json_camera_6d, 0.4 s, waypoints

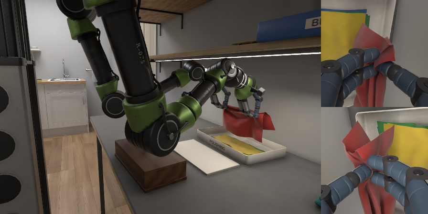R 360 26 765, 45 82 36, -80 55 -24, 0, tips 0 -12 144, 12 0 145, -12 1 146. L 293 -7 919, 45 82 37, 80 -55 24, 0, tips 0 9 144, 12 -3 146, -12 -2 146. Base. Camera 1147, 1 -98 -20
{"right": {"position": [0.360, 0.026, 0.765], "rotation": [0.399, 0.183, -0.898, -0.801, 0.547, -0.244], "gripper": 0.000, "thumb": [0.000, -0.012, 0.144], "index": [0.012, 0.000, 0.145], "middle": [-0.012, 0.001, 0.146]}, "left": {"position": [0.293, -0.007, 0.919], "rotation": [-0.398, -0.189, 0.898, 0.802, -0.547, 0.240], "gripper": 0.000, "thumb": [0.000, 0.009, 0.144], "index": [0.012, -0.003, 0.146], "middle": [-0.012, -0.002, 0.146]}, "base": [0.000, 0.000, 0.000]}

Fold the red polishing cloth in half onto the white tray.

{"right": {"position": [0.381, 0.033, 0.783], "rotation": [0.399, 0.184, -0.899, -0.806, 0.538, -0.247], "gripper": 0.000, "thumb": [0.000, 0.010, 0.133], "index": [0.012, -0.015, 0.137], "middle": [-0.012, -0.016, 0.136]}, "left": {"position": [0.314, -0.001, 0.937], "rotation": [-0.399, -0.190, 0.897, 0.802, -0.546, 0.241], "gripper": 0.000, "thumb": [0.000, -0.012, 0.132], "index": [0.012, 0.014, 0.136], "middle": [-0.012, 0.015, 0.136]}, "base": [0.000, 0.000, 0.000]}
